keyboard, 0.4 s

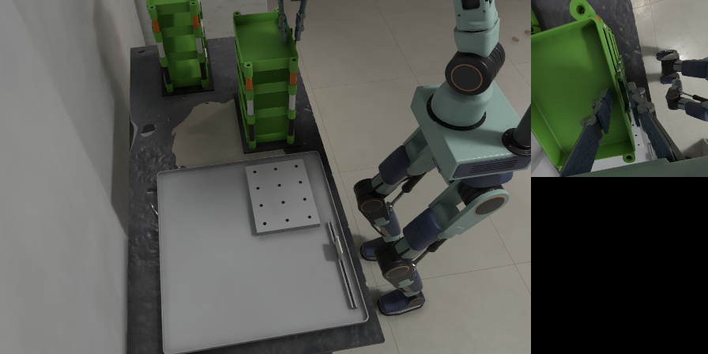R 60 801 1103, -1 100 0, 99 1 16, 26. Base. Camera 1128, -1 80 60, 100 1 0

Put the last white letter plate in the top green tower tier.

> d1 r34 s4
